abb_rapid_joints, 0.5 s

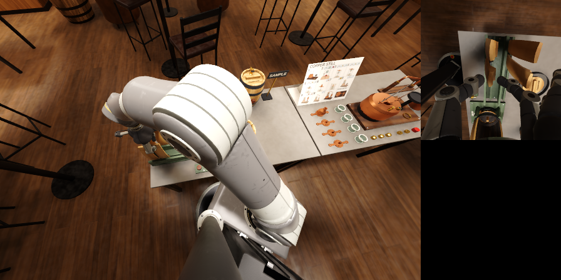R joints -85 33 1 96 -17 60 31, 108 573 267, 0 0 -100, 78 62 0, 26, tips 0 -26 176, 30 124 157, 0 24 178, -30 125 157. Torso joints 830. Base. Camera -7 186 917, 37 20 -91, 47 -88 0
MoveAbsJ [-84.7,32.9,0.8,95.8,-16.8,60.1,31.0], vmax, fine, tool0;
g_MoveTo 26.2;
Set_thumb [0.0,-25.8,175.7];
Set_index [30.3,124.4,157.2];
Set_middle [0.0,23.7,177.9];
Set_ring [-30.3,124.8,156.9];
Set_torso [830.4];
Set_base [0.0,0.0,0.0];

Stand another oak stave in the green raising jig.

MoveAbsJ [-84.5,34.2,0.9,96.4,-16.1,57.7,31.8], vmax, fine, tool0;
g_MoveTo 11.0;
Set_thumb [0.0,-17.1,175.7];
Set_index [30.3,123.9,157.4];
Set_middle [0.0,15.4,177.9];
Set_ring [-30.3,125.0,156.6];
Set_base [-0.2,0.0,0.0];
